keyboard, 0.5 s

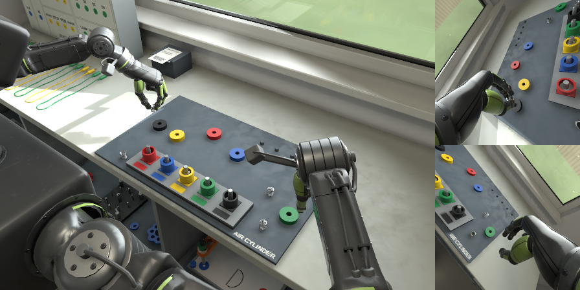R 155 550 475, -1 100 -1, 30 2 95, 27, tips 15 26 124, 24 68 125, 6 68 125, -10 41 66, -21 39 60. L -205 592 882, 0 100 0, -99 0 -14, 8, tips 16 -34 124, 24 -57 126, 6 -58 125, -10 -41 57, -21 -40 52. Base. Camera 709, -2 65 76, 100 2 0

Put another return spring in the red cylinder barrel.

L> a3 f1 s108 x8
